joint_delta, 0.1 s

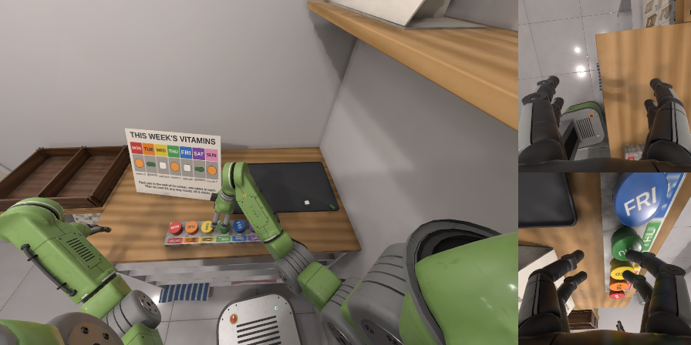R joints -27 -2 42 83 143 144 -11, 445 80 70, 2 36 -93, -99 15 3, 58, tips 19 -37 147, 18 37 143, -18 36 147, -18 -37 146. L joints 40 -21 74 71 116 141 -116, 381 503 108, 8 27 -96, 96 -29 0, 126, tips 18 74 147, 18 -74 147, -18 -74 147, -18 74 147. Torso joints 714. Base. Camera 103 -14 698, 64 -12 -76, -19 -98 0

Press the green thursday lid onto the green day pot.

R496489477525518456522501t500500500i500500508m500500500r500500500 L498504502494497503499500 T498 B500500500
